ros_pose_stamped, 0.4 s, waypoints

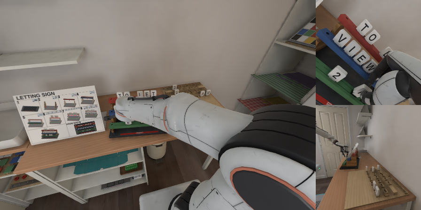R 541 111 132, 12 -23 -97, 98 -14 16, 0, tips 22 51 176, 23 80 178, 9 63 92, -14 60 82, -31 59 74. Base. Camera 22 137 677, 73 -18 -66, -23 -97 0
pose: {position: {x: 0.5406, y: 0.1109, z: 0.1316}, orientation: {x: 0.753, y: 0.645, z: -0.026, w: 0.128}}
gripper: {position: 0.0000}
thumb: {thumb_x: 0.0215, thumb_y: 0.0508, thumb_z: 0.1764}
index: {index_x: 0.0229, index_y: 0.0798, index_z: 0.1778}
middle: {middle_x: 0.0094, middle_y: 0.0629, middle_z: 0.0916}
ring: {ring_x: -0.0138, ring_y: 0.0597, ring_z: 0.0821}
little: {little_x: -0.0309, little_y: 0.0590, little_z: 0.0741}
base: {forward: 0.0000, left: 0.0000, turn_left: 0.000}

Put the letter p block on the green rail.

pose: {position: {x: 0.5455, y: 0.1134, z: 0.1239}, orientation: {x: 0.761, y: 0.639, z: -0.047, w: 0.102}}
thumb: {thumb_x: 0.0220, thumb_y: 0.0573, thumb_z: 0.1746}
index: {index_x: 0.0237, index_y: 0.0745, index_z: 0.1761}
middle: {middle_x: 0.0093, middle_y: 0.0622, middle_z: 0.0920}
ring: {ring_x: -0.0139, ring_y: 0.0600, ring_z: 0.0821}
little: {little_x: -0.0302, little_y: 0.0586, little_z: 0.0744}
base: {forward: 0.0001, left: -0.0001, turn_left: 0.000}
